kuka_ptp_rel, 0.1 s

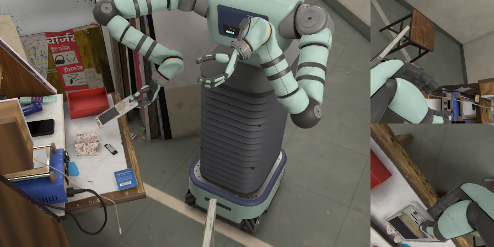R joints 85 61 -109 138 65 -119 5, 428 -276 98, 83 -55 -13, -7 12 -99, 0, tips 13 33 104, 18 42 105, 2 42 104. L joints 61 27 -20 136 70 -125 -158, 503 40 384, 56 -83 -6, -63 -47 62, 38, tips 13 -14 104, 18 -65 105, 3 -66 105. Torso joints 190. Camera 1336 476 1034, -64 -38 -67, -50 87 -1

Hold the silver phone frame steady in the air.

R: PTP_REL {A1 1.02, A2 2.05, A3 0.95, A4 0.31, A5 -3.82, A6 7.89, A7 -6.98}
L: PTP_REL {A1 -2.80, A2 2.03, A3 -1.30, A4 -0.30, A5 -6.89, A6 11.41, A7 -0.24}
L: GRIP(32.3)
L: SET_thumb({thumb_x -0.3, thumb_y 9.6, thumb_z 2.5})
L: SET_index({index_x 0.0, index_y -7.3, index_z 1.4})
L: SET_middle({middle_x 0.0, middle_y -3.3, middle_z 0.9})
